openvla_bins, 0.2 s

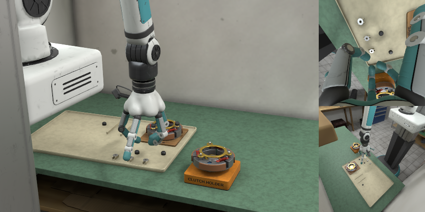R -37 97 1407, 2 93 36, 100 1 -6, 23, tips 0 -20 132, 112 -37 129, 12 16 133, -11 16 133, -113 -37 129. Base. Camera 667, -2 -93 -37

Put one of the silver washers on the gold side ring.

128 137 131 128 128 128 38 128 128 128 128 128 128 128 128 128 128 128 128 128 128 128 128 128 128
